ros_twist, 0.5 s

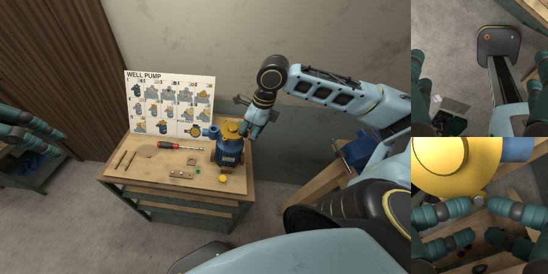R 377 -323 1005, 0 0 -100, 47 -88 0, 13, tips 19 -14 109, 19 15 109, -19 12 108, -19 -12 108. L 362 196 1205, 0 0 -100, 0 -100 0, 112, tips 19 66 131, 19 -66 131, -19 -66 131, -19 66 131. Base. Head -24 49. Camera 124 -33 1392, 60 -27 -75, -41 -91 0

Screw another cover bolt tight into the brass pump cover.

right_twist: {linear: {x: 0.000, y: 0.004, z: 0.035}, angular: {x: 0.00, y: 0.00, z: 0.00}}
right_gripper: {position: 0.014}
right_thumb: {thumb_x: 0.000, thumb_y: 0.000, thumb_z: 0.000}
right_index: {index_x: 0.000, index_y: 0.000, index_z: 0.000}
right_middle: {middle_x: 0.000, middle_y: 0.000, middle_z: 0.000}
right_ring: {ring_x: 0.000, ring_y: 0.000, ring_z: 0.000}
left_twist: {linear: {x: 0.000, y: 0.000, z: 0.000}, angular: {x: 0.00, y: 0.00, z: 0.00}}
left_gripper: {position: 0.112}
left_thumb: {thumb_x: 0.000, thumb_y: 0.000, thumb_z: 0.000}
left_index: {index_x: 0.000, index_y: 0.000, index_z: 0.000}
left_middle: {middle_x: 0.000, middle_y: 0.000, middle_z: 0.000}
left_ring: {ring_x: 0.000, ring_y: 0.000, ring_z: 0.000}
cmd_vel: {linear: {x: 0.000, y: 0.000}, angular: {z: 0.000}}
head: {pan: 0.00, tilt: 0.00}
